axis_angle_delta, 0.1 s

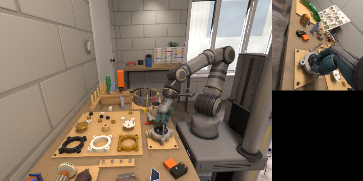R 302 127 59, 0 0 -100, 71 71 0, 12, tips 12 27 104, 20 52 105, 5 52 105. Base. Camera 418 614 383, -1 -94 -33, -100 2 -3

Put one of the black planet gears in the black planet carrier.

position: 0.0 0.0 -0.2; rotation: -0.58 -0.67 0.46 0.1; gripper: 0.0; thumb: 0.1 1.3 -0.4; index: -0.1 -0.5 -0.2; middle: 0.0 -0.6 -0.3
base: 0.0 0.0 0.0
